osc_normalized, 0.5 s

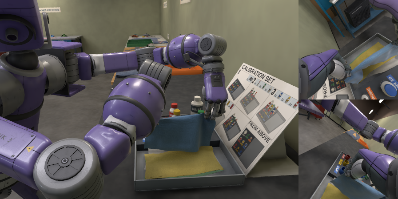R 384 166 164, -6 16 -99, -33 93 17, 0, tips 14 43 124, 22 49 125, 7 54 127, -13 47 121. L 570 234 164, -8 25 -97, -32 91 26, 0, tips 13 -45 123, 22 -51 126, 7 -54 125, -13 -47 122. Base. Camera 590 -464 480, -28 89 -36, 96 29 -3

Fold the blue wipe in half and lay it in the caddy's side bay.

[-0.023, 0.073, -0.004, 0.000, 0.000, 0.000, 1.00, 0.000, 0.000, 0.000, 0.000, 0.000, 0.000, 0.000, 0.000, 0.000, 0.000, 0.000, 0.000, -0.022, 0.069, -0.002, 0.000, 0.000, 0.000, 1.00, 0.000, 0.000, 0.000, 0.000, 0.000, 0.000, 0.000, 0.000, 0.000, 0.000, 0.000, 0.000, 0.000, 0.000, 0.000]
